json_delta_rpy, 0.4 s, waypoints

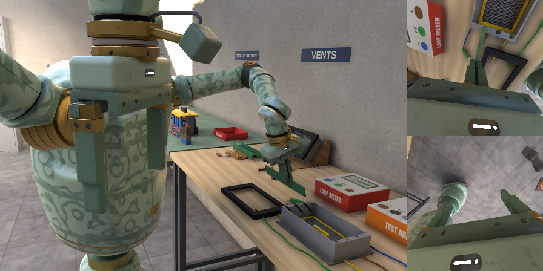R 351 -449 323, 0 0 -100, 0 -100 0, 110. L 491 199 106, 22 23 -95, -72 -61 -32, 3. Base. Camera 517 -727 443, -29 93 -23, 95 30 2

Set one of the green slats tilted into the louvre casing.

{"right": {"position": {"x": -0.2, "y": -0.2, "z": -0.1}, "rotation": {"roll": 0.1, "pitch": 0.0, "yaw": 0.0}}, "left": {"position": {"x": 80.6, "y": -139.5, "z": -6.9}, "rotation": {"roll": 17.6, "pitch": -17.3, "yaw": -3.3}, "grip": 0.00}}
